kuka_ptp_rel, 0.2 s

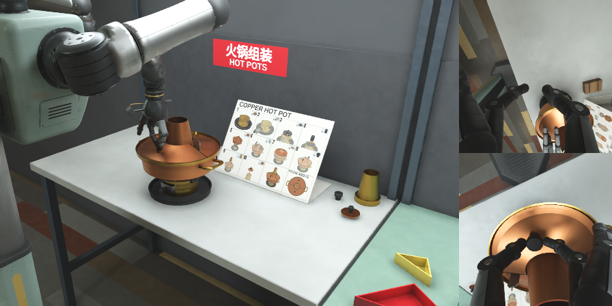R joints 107 12 -115 110 -64 8 113, 441 -20 224, 0 1 -100, 29 96 1, 25, tips 0 -24 144, 23 93 137, 0 19 145, -23 95 134. L joints 134 55 -134 118 -73 17 -51, 462 329 324, 1 0 -100, 96 -29 1, 21, tips 0 20 145, 23 -102 129, 0 -19 146, -23 -103 129. Torso joints 850. Base. Camera -436 -990 748, 73 56 -40, 61 -79 1

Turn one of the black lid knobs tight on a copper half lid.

R: PTP_REL {A1 2.14, A2 -1.66, A3 -2.77, A4 -0.16, A5 2.80, A6 1.49, A7 -22.88}
R: GRIP(27.7)
R: SET_thumb({thumb_x 0.0, thumb_y -1.9, thumb_z 0.0})
L: PTP_REL {A1 -0.07, A2 0.00, A3 -0.04, A4 -0.09, A5 0.05, A6 -0.03, A7 -0.08}
L: GRIP(21.7)
